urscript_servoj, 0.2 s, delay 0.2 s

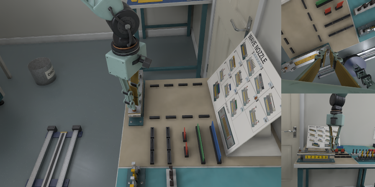R joints -24 45 100 0 35 -125, 756 317 126, -1 0 -100, -52 -86 1, 15. Torso joints 223. Camera 868 -335 766, -9 73 -67, 100 4 -9
servoj([-0.4112, 0.7887, 1.7527, 0.0019, 0.6114, -2.1882])
rq_move(233)
set_torso([0.223])

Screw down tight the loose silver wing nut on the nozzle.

servoj([-0.4113, 0.7910, 1.7605, 0.0010, 0.5926, -2.1898])
